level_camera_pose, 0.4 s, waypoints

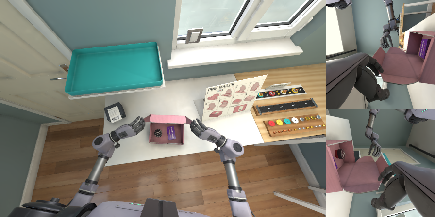R 198 664 154, -35 43 83, -87 -48 -13, 50, tips 15 14 124, 23 79 125, 5 79 125, -14 80 122, -35 80 110. L -145 664 169, 42 42 80, -85 48 20, 47, tips 15 -16 124, 23 -78 125, 5 -79 125, -14 -79 122, -35 -80 110. Base. Head 7 69. Camera 1644, 0 93 36, 100 0 0
R549666289465543583413452487050t500500500i500500500m500500500r500500500l500500500 L464666292542542580415548520047t500500500i500500500m500500500r500500500l500500500 B500500500 E500500

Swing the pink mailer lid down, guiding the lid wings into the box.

R551664290467552579423437510050r499501500 L462664294540552576423564497050t500502500i500499500m500498500r499499500
